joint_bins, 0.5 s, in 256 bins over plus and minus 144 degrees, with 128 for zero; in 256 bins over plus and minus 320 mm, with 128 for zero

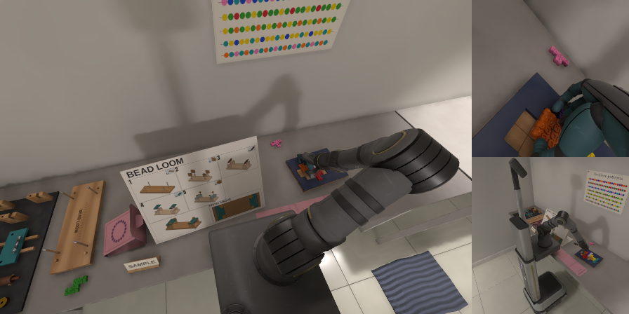R joints 80 40 28 118 61 17 -122, 365 -257 19, -1 1 -100, 100 8 -1, 26, tips 13 13 91, 13 66 92, 5 37 60. Torso joints 582. Base. Camera 9 140 724, 56 -14 -81, -25 -97 0

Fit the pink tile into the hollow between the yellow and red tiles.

123 122 125 128 124 132 137 91 128 127 128 128 129 128 128 128 128 128 128 128 128
